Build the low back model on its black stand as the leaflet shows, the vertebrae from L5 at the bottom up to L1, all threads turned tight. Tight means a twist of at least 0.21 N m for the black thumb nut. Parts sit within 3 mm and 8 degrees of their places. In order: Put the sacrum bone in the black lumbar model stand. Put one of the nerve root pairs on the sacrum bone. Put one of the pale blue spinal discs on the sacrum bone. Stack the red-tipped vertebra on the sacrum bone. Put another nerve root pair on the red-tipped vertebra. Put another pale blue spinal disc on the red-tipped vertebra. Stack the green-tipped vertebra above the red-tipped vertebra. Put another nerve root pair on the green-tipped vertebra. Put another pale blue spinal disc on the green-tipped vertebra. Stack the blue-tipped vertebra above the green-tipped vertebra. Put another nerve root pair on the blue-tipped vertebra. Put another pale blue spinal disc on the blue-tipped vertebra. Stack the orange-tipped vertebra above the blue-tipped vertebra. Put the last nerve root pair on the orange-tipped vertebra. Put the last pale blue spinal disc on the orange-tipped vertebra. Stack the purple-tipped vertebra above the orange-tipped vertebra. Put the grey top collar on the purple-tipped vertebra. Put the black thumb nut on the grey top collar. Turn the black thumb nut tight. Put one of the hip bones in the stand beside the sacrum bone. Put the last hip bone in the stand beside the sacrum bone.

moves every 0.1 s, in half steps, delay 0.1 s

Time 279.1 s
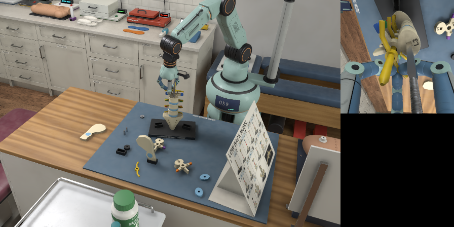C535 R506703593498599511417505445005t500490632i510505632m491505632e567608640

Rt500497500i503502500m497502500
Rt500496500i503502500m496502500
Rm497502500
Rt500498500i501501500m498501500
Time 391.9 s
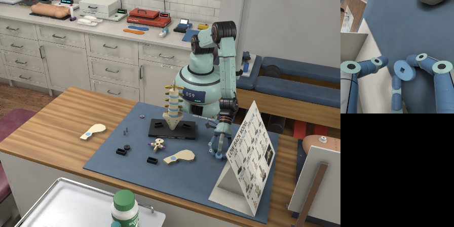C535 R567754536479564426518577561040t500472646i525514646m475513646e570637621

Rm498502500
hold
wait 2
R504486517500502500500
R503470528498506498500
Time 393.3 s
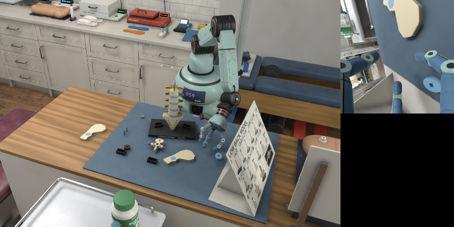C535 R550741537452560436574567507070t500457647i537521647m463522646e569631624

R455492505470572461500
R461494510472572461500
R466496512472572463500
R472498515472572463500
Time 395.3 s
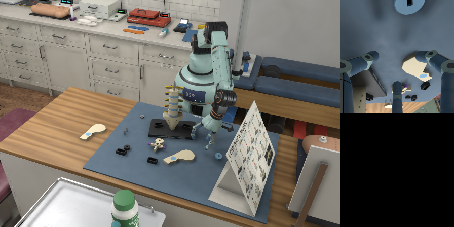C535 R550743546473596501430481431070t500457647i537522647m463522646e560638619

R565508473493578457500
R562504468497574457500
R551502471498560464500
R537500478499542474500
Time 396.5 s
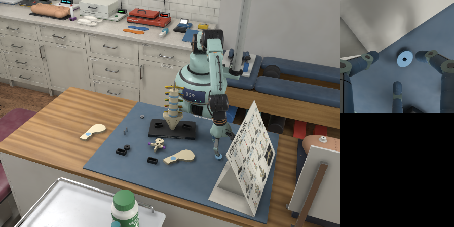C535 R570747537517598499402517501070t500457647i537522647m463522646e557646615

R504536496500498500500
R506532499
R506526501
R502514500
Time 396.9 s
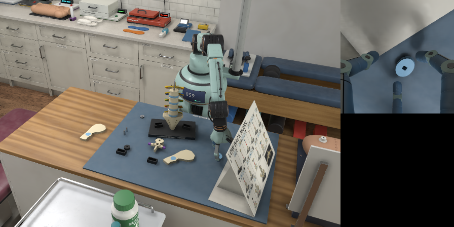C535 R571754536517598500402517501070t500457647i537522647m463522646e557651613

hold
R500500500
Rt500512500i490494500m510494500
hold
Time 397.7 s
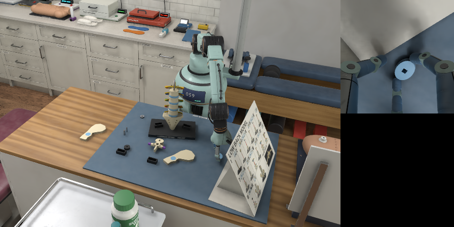C535 R571756536517598500402517501048t500472647i529516647m470516647e558652612

Rt500504498i491496497m509496497
Ri491496497
hold
hold
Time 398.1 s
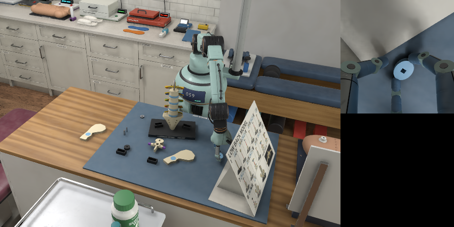C535 R571756536517598500402517501043t500475645i528513646m471514646e558652612

hold
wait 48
R500482500
R498460500500502500500
R490438501502508500500
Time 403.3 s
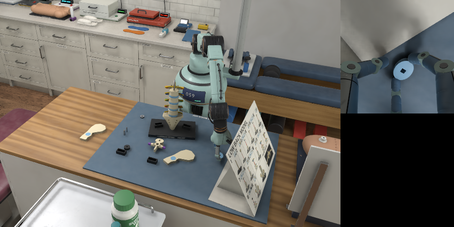C535 R571755536517598500402517501043t500475645i528513646m471514646e558651613

R475422505502514500500
R455412509502528502500
R436408515502542502500
R429410523502546502500
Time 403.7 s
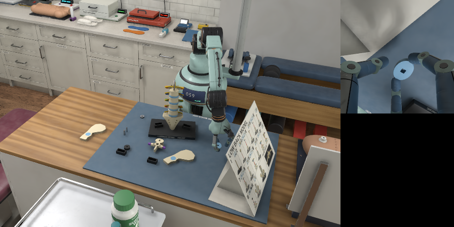C535 R566739537517599498402517513043t500475645i528513646m471514646e555641617

R431410529502546502500
R432410535502548502500
R433412539502548502500
R435414543502548502500
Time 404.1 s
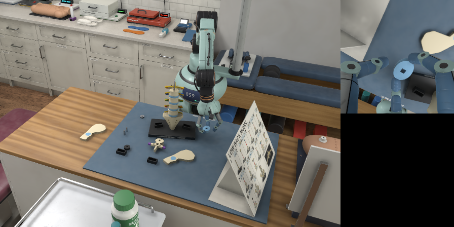C535 R550719543514599493413515546043t500475645i528513646m471514646e549625628

R436414549502550502500
R438414556502550500500
R441418560502550500500
R445420566500552500500
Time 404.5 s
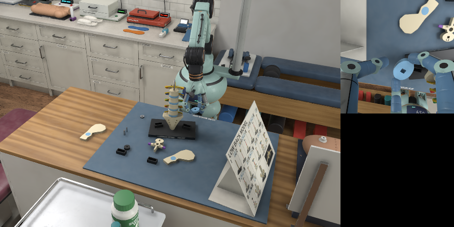C535 R536700553510599489436515575043t500475645i528513646m471514646e545612642

R448422571500554502500
R449424577500554502500
R453430579500552500500
R459436582500552498500
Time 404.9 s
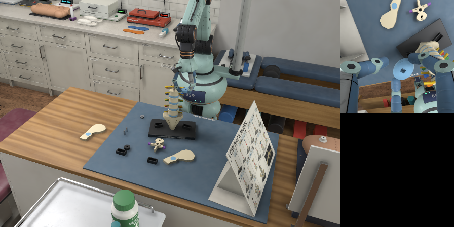C535 R525683569504599485470516594043t500475645i528513646m471514646e544601660

R465448579500550500500
R478482556500536500500
R489514529500520500500
R495518510
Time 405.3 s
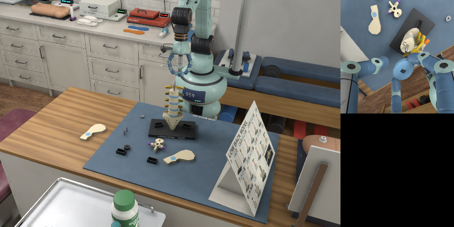C535 R517673585500598482504518598043t500475645i528513646m471514646e547595675

hold
R500502500
hold
hold
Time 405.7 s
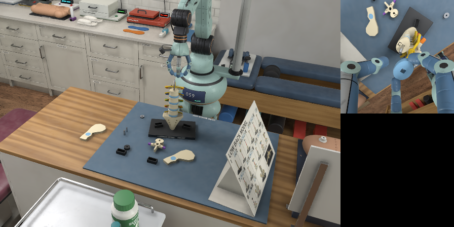C535 R517676586499598483507517598043t500475645i528513646m471514646e547595676

hold
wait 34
R489502489504502500500
R478506478506502499500
R477512475506502499500
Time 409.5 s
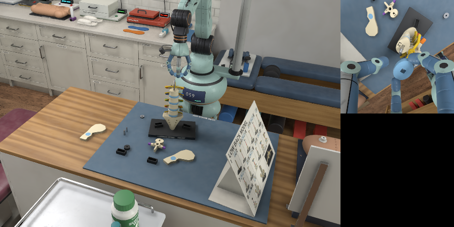C535 R516676585499599484508516598043t500475645i528513646m471514646e546595675

R480514480506502499500
R489514491
R496514498
R502510500
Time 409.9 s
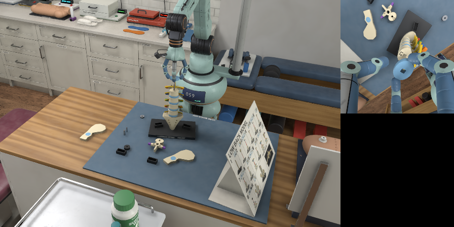C535 R512679581500599488509512599043t500475645i528513646m471514646e543598668

R502504500
hold
hold
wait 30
R500520500500498500500
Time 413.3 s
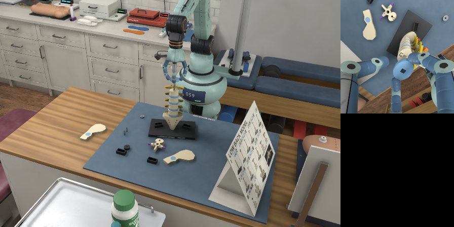C535 R512680581500599488509512599043t500475645i528513646m471514646e543598668

R498540500
R498550500498498502500
R500548500
R500540502
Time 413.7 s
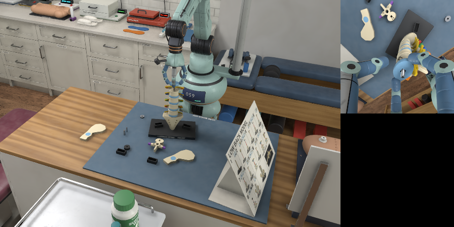C535 R512687581499599487508513599043t500475645i528513646m471514646e543599666

R500528500
R500514500
hold
Rt500497501i495501499m505500499
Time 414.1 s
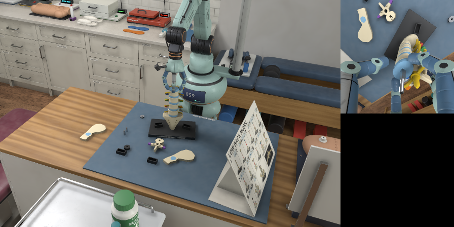C535 R512693581499599487507513599043t500475645i528513646m471514646e542599665

R500500500t500490501i502504500m500504500
Rt500486502i506507501m496506501
R500500500500498500500t500489501i506507501m495506501
hold
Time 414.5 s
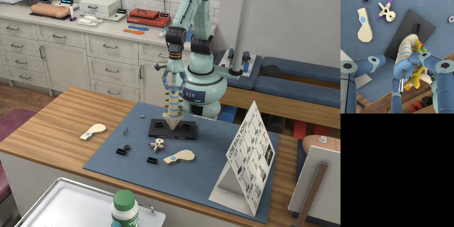C535 R512693581499599487507513599053t500466646i530516646m469517646e542599665

Ri502501500
hold
hold
hold
R500478504
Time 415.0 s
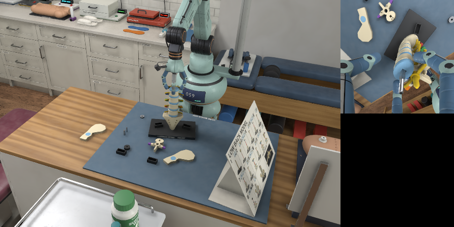C535 R512693581499599487507513599064t500461646i534520647m465520647e542599665

R502458502500496500500
R507468475500476498500
R512492441501456494500t500494500i505503500m495503500
R515524413501442492500t500482500i515509500m485509500
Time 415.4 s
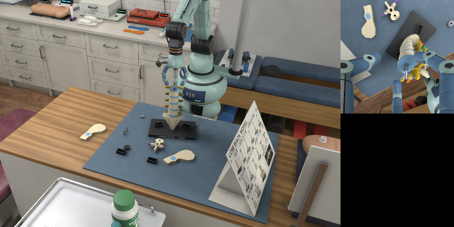C535 R513687578502599487495513599064t500461646i535520647m465520647e542599665

R516550405499436494500t500475500i521513500m479512500
R505574412495436493500
R492588425493436491500
R474598443491440491500
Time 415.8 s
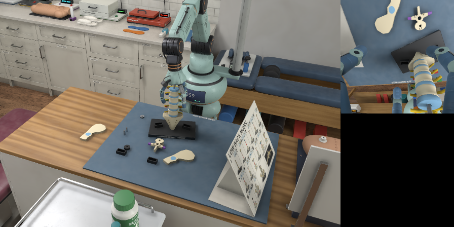C535 R515699559513599490451515586111t500436647i554532647m445531647e537610646

R462602458491446493500
R453604473489452493500
R447604484489456493500i501500500
R444602494487460495500
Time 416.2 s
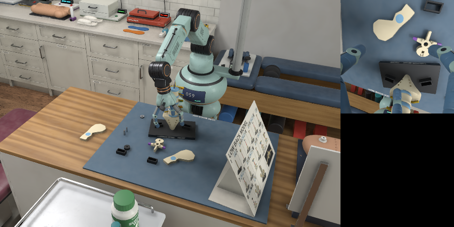C535 R507721551523597491423524559114t500435647i556533647m444532647e527627632

R446598498486464497500
R458578501488472497500
R470558503492480497500
R486528502494490499500
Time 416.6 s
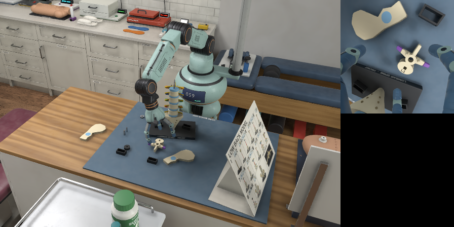C535 R497740551529595490412530537115t500435647i556533647m444532647e518641626

R496510502
hold
R500500500500500500500
hold
R500502498
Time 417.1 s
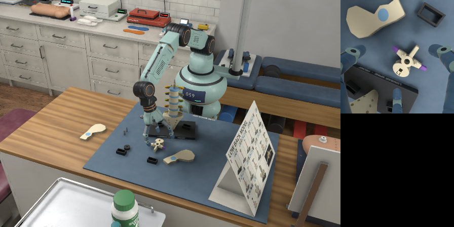C535 R496742551529595489411531533115t500435647i556533647m444532647e516644626

R506514497
R510530497502500500500
R513538495
R511536495
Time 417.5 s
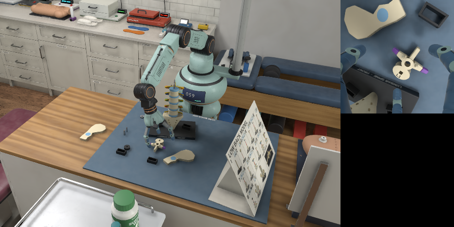C535 R497745550529595489411531533115t500435647i556533647m444532647e516646625

R508530497
R508526499
R504516498
hold
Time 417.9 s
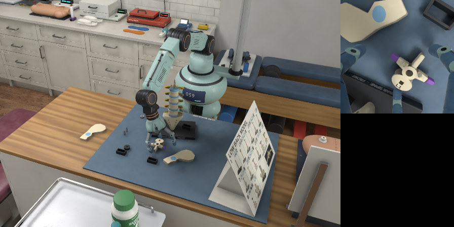C535 R499752550529595490411531534115t500435647i556533647m444532647e516649623

R500500500
Rt500506500i496497500m504498500
Rt500512500i490494500m509495500
Rt500511500m509495500
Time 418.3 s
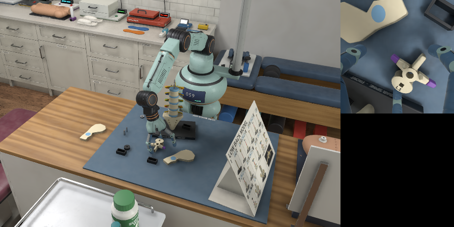C535 R499753550529595490411531534109t500438647i555531647m446531647e516650623

Rt500507500i490495500m509495500
Rt500504500i500501500m499501500
Rt500504500i501501500
Rt500494500i497499500m504499500
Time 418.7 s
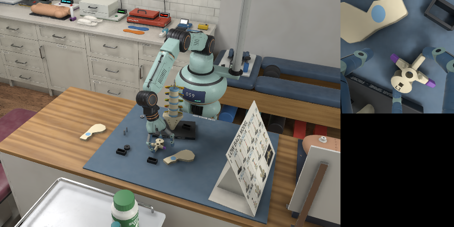C535 R499753550529595490411531534095t500448647i549528647m450528647e516650623

Rt500497500i491495499m509495499
Rt500499500i489494499m511494499
hold
Ri491497500m509497500
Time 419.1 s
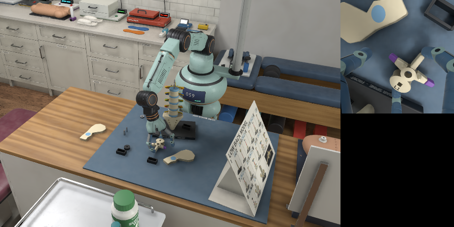C535 R499753550529595490411531534093t500446647i548525646m452525646e516650623

hold
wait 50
R500480500
R500456500500496502500
R500432502496482504500
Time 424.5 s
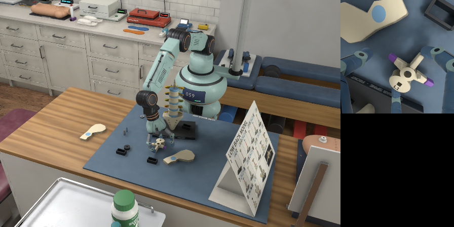C535 R499751550529595490411531534092t500447647i548524646m452525646e517649623

R499420508491462507500
R497414514488438515500
R496416518486418519500
R494416519486410519500
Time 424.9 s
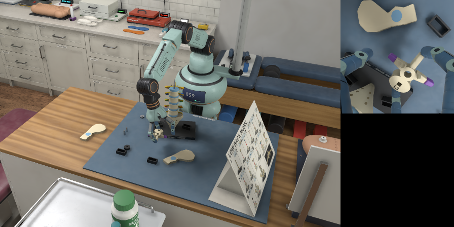C535 R499735551525596491404526506092t500447647i548524646m452525646e519639627

R494418521488410519500
R493416525490408519500
R493416529492408519500
R493418529494410517500
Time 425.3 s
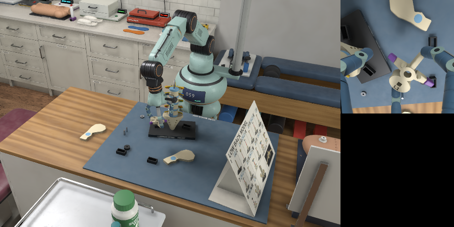C535 R497717556516599496420510441092t500447647i548524646m452525646e524628633

R495416532496408518500
R494414536500406518500
R494414538502406518500
R496416540506406517500
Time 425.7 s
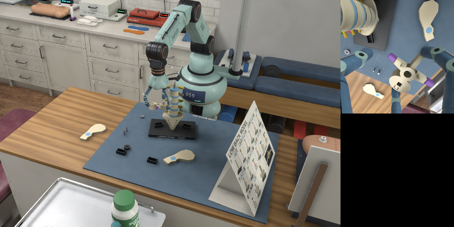C535 R495699563504600499476500403092t500447647i548524646m452525646e529617641

R500416540508406517500
R510420539512406517500
R516432536514412518500
R512460521509446511500
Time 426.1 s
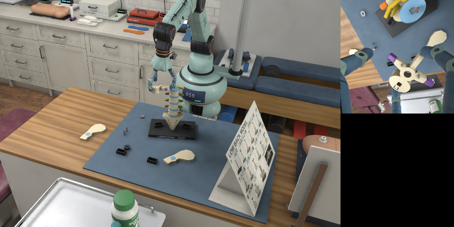C535 R495681572490600502545506411092t500447647i548524646m452525646e535609650

R505486507504482502500
hold
R498502498
R500502500500500500500
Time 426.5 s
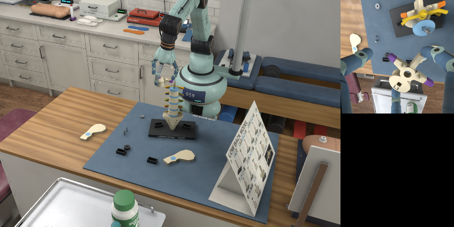C535 R497675575485599503565512425092t500447647i548524646m452525646e538606653

hold
hold
hold
hold
R521478512507462507500
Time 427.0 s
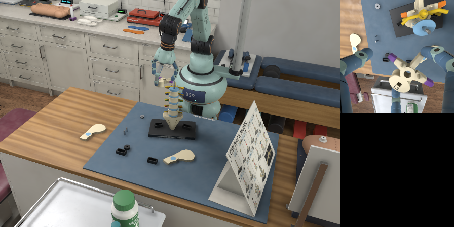C535 R497676575485599503565512425092t500447647i548524646m452525646e538606653

R542460523515424514500
R558458526518414516500
R560470523518418516500
R543498515515438512500
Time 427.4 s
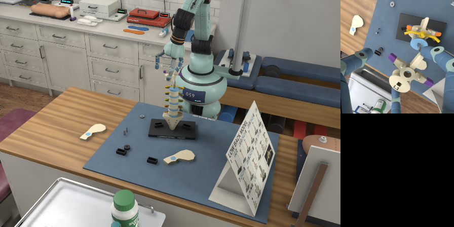C535 R506669579474597503592525469092t500447647i548524646m452525646e543602659

R523522509509466507500
R510522503504486502500
R504508500502496500500
hold
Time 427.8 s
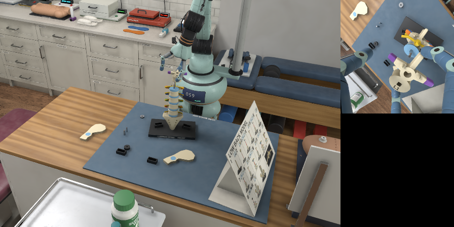C535 R510671580469595502595531493092t500447647i548524646m452525646e547599663

hold
hold
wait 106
R496502516
R493504531498500498500
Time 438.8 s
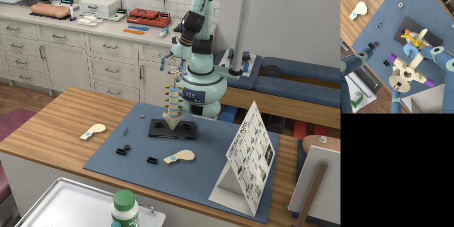C535 R510671581469595502595531493092t500447647i548524646m452525646e547599663

R490504541498500496500
R489506543
R492514533500500498500
R498518520500500498500
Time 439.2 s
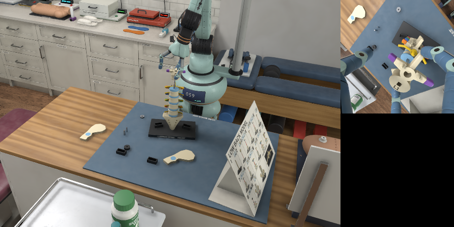C535 R508673588471596502595529493092t500447647i548524646m452525646e548597670

R499518510
R500516502
R500510500
hold
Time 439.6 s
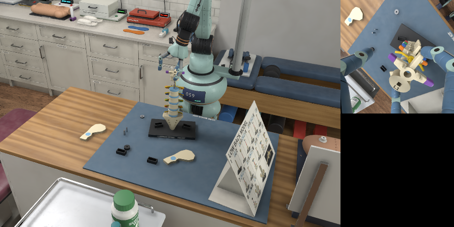C535 R508676591472596502596528493092t500447647i548524646m452525646e548596672

hold
hold
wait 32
R500516500
R500532498
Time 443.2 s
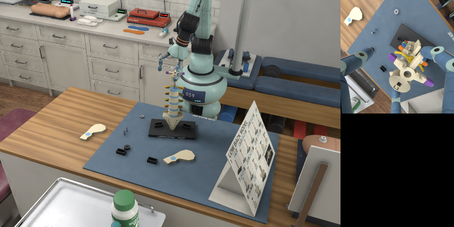C535 R508677591472596502596528493092t500447647i548524646m452525646e548596672

R500540498
R500540498
R500532500
R500522500
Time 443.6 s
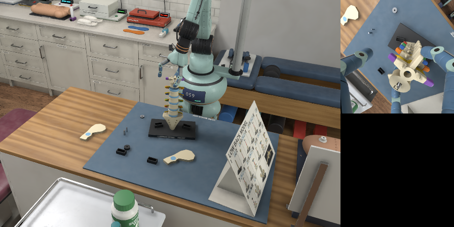C535 R508686591472596502596528493092t500447647i548524646m452525646e547597669

R500512500
hold
R500500500t500498500i495501500m505500500
Rt500494500i501505500m499504500
Rt500491500i506507500m495507500
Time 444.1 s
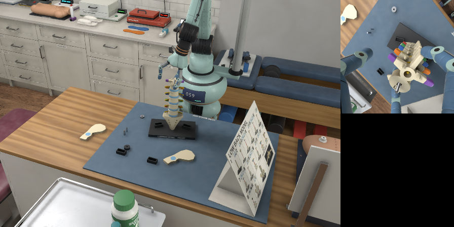C535 R508687591472596502596528493093t500446647i548524646m451525646e547597669

Ri506507500m494507500
Ri505505500
Ri502502500
Ri501500500m499500500
hold
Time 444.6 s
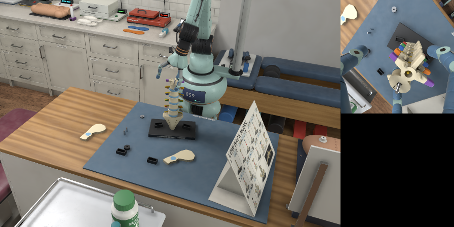C535 R508688591472596502596528493110t500438647i554532647m446532646e547597669

hold
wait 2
R516488500
R534478498
R542472499
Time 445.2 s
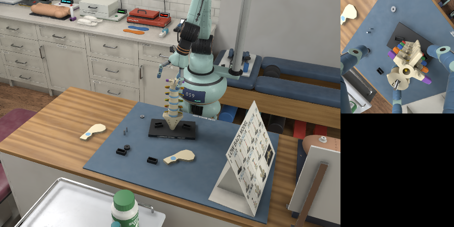C535 R510686591472596501596528493110t500437647i555531647m445531646e547597669

R538476498502500500500
R522484498
hold
R500500500
